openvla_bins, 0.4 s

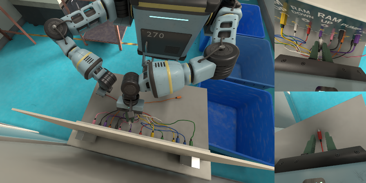R -225 -4 806, -37 24 90, 37 -84 38, 30. L -34 133 597, -5 77 63, -98 -15 11, 13. Base. Camera 765, -3 -43 -90

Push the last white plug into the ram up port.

128 128 128 128 128 128 69 126 138 129 129 131 131 2 128 128 128
